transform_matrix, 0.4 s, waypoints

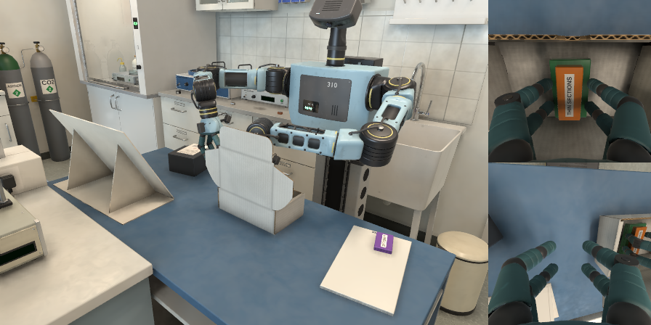R 448 -197 998, 0 21 -98, 0 98 21, 34, tips 19 -26 131, 19 25 131, -19 25 131, -19 -25 131. L 476 15 915, 0 1 -100, 0 100 1, 44, tips 19 31 130, 19 -30 131, -19 -30 131, -19 30 130. Base. Camera 1176 582 1407, -69 -62 -38, -67 74 1
right matrix: -1.000 0.002 -0.003 0.448 0.002 0.978 0.207 -0.197 0.003 0.207 -0.978 0.998; gripper: 0.034; thumb: 0.019 -0.026 0.131; index: 0.019 0.025 0.131; middle: -0.019 0.025 0.131; ring: -0.019 -0.025 0.131
left matrix: -1.000 0.004 -0.003 0.476 0.004 1.000 0.006 0.015 0.003 0.006 -1.000 0.915; gripper: 0.044; thumb: 0.019 0.031 0.130; index: 0.019 -0.030 0.131; middle: -0.019 -0.030 0.131; ring: -0.019 0.030 0.130
base: 0.000 0.000 0.000

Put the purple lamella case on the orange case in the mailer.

right matrix: -1.000 0.002 -0.003 0.449 0.002 0.979 0.206 -0.198 0.003 0.206 -0.979 0.998; thumb: 0.019 -0.025 0.132; middle: -0.019 0.026 0.131; ring: -0.019 -0.026 0.131
left matrix: -1.000 0.004 -0.003 0.475 0.004 1.000 0.006 0.035 0.003 0.006 -1.000 0.970; gripper: 0.045; thumb: 0.019 0.031 0.131; index: 0.019 -0.031 0.131; middle: -0.019 -0.031 0.131; ring: -0.019 0.031 0.131
